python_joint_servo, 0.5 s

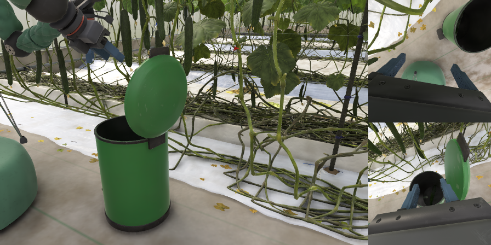R joints 66 69 -108 123 3 -23 68, 621 -266 596, 60 49 -64, 63 -78 -1, 50. L joints 13 17 -39 118 24 -115 48, 540 46 555, 0 0 -100, 0 -100 0, 110. Torso joints 535. Camera 623 -1046 698, 23 90 -37, 97 -25 -1
right.servo_j([1.154, 1.212, -1.894, 2.146, 0.060, -0.404, 1.187])
right.gripper.move(0.050)
left.servo_j([0.220, 0.305, -0.677, 2.068, 0.414, -2.014, 0.835])
left.gripper.move(0.110)
torso.move(0.535)

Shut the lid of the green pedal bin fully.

right.servo_j([0.882, 1.284, -1.526, 2.047, -0.420, -0.206, 1.639])
left.servo_j([0.220, 0.305, -0.677, 2.066, 0.414, -2.013, 0.834])
